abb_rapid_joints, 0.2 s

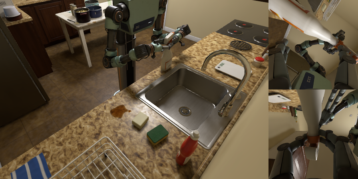R joints 1 19 129 97 -76 -139, 398 -54 1128, 12 99 -7, -99 13 0, 25, tips 0 -21 144, 12 20 145, -12 21 145. L joints -4 2 130 -100 95 -25, 357 15 1063, 3 -97 -22, 51 -18 84, 126, tips 0 77 145, 12 -74 147, -12 -74 147. Torso joints 729. Camera 928 -874 1608, -52 49 -69, 69 72 -1
T_ROB_R: MoveAbsJ [1.3,18.6,128.6,96.7,-75.6,-139.3], vmax, fine, tool0;
T_ROB_R: g_MoveTo 24.7;
T_ROB_R: Set_thumb [0.0,-21.4,144.3];
T_ROB_R: Set_index [11.5,19.6,144.9];
T_ROB_R: Set_middle [-11.5,21.2,145.4];
T_ROB_L: MoveAbsJ [-4.3,2.4,129.9,-99.7,94.6,-24.6], vmax, fine, tool0;
T_ROB_L: g_MoveTo 126.1;
T_ROB_L: Set_thumb [0.0,76.7,144.8];
T_ROB_L: Set_index [11.5,-74.1,146.5];
T_ROB_L: Set_middle [-11.5,-74.1,146.5];
Set_torso [729.2];

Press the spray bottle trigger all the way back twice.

T_ROB_R: MoveAbsJ [1.3,17.3,128.5,95.7,-76.7,-139.4], vmax, fine, tool0;
T_ROB_R: g_MoveTo 10.1;
T_ROB_R: Set_thumb [0.0,5.0,132.4];
T_ROB_R: Set_index [11.5,1.5,138.5];
T_ROB_R: Set_middle [-11.5,1.0,138.5];
T_ROB_L: MoveAbsJ [-2.8,8.9,129.6,-95.5,92.8,-23.2], vmax, fine, tool0;
T_ROB_L: Set_thumb [0.0,73.7,145.8];
